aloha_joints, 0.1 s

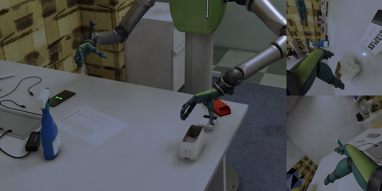R joints -7 37 15 108 87 -29 31, 549 -344 277, 53 83 -19, 85 -51 15, 96, tips 15 -12 123, 21 106 124, 4 106 125, -13 107 122, -28 104 102. L joints 60 45 -83 85 92 -19 -86, 649 156 106, 72 -4 -70, 5 100 -1, 96, tips 15 12 123, 21 -106 124, 4 -106 125, -13 -107 122, -28 -104 102. Camera 2075 488 984, -82 -33 -46, -35 94 -4
[1.043, 0.791, -1.447, 1.479, 1.611, -0.332, -1.493, 1.00, 0.015, 0.012, 0.123, 0.021, -0.106, 0.124, 0.004, -0.106, 0.125, -0.013, -0.107, 0.122, -0.028, -0.104, 0.102, -0.115, 0.644, 0.264, 1.888, 1.525, -0.513, 0.541, 1.00, 0.015, -0.012, 0.123, 0.021, 0.106, 0.124, 0.004, 0.106, 0.125, -0.013, 0.107, 0.122, -0.028, 0.104, 0.102]

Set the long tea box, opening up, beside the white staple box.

[1.111, 0.890, -1.475, 1.662, 1.427, -0.362, -1.233, 1.00, 0.015, 0.013, 0.123, 0.021, -0.106, 0.124, 0.004, -0.106, 0.125, -0.013, -0.106, 0.122, -0.029, -0.105, 0.102, -0.115, 0.644, 0.263, 1.888, 1.523, -0.513, 0.542, 1.00, 0.015, -0.012, 0.123, 0.021, 0.106, 0.124, 0.004, 0.106, 0.125, -0.013, 0.107, 0.122, -0.028, 0.104, 0.102]
